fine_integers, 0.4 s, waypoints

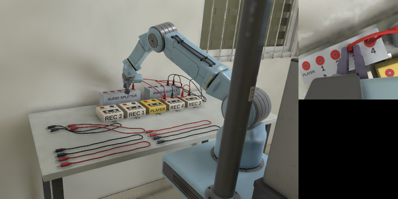R 825 44 113, 64 -13 -76, -21 -98 0, 10. Base. Camera -408 621 519, 81 -48 -33, -50 -87 5
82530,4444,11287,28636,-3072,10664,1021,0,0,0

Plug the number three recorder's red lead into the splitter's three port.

82651,4450,11009,28659,-3062,10560,0,-2,-21,0
